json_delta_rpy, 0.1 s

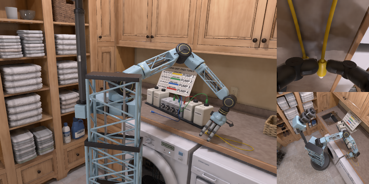R 256 -610 995, 9 35 -93, -88 47 9, 10, tips 0 -19 157, 30 94 177, 0 15 160, -30 96 176. Base. Camera -1171 -322 1669, 95 16 -27, 18 -98 2

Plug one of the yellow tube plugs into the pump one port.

{"arm": {"position": {"x": 3.2, "y": 4.7, "z": 12.2}, "rotation": {"roll": 2.2, "pitch": 1.0, "yaw": -3.7}, "grip": 0.00, "index": {"index_x": 0.0, "index_y": 0.8, "index_z": -1.2}, "middle": {"middle_x": 0.0, "middle_y": -1.9, "middle_z": -0.8}}}
